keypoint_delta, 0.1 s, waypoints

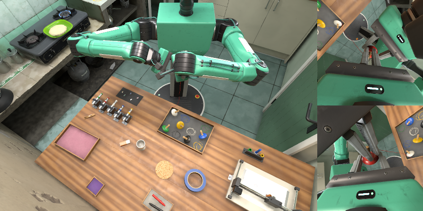R 63 644 599, 81 59 6, -44 66 -60, 48. L 54 623 572, -8 80 60, -19 -60 78, 10. Base. Camera 1035, -4 85 52, 100 5 0

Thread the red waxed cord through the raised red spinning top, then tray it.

R501500501496506493504493504 L500500500502506492498494508 B500501500
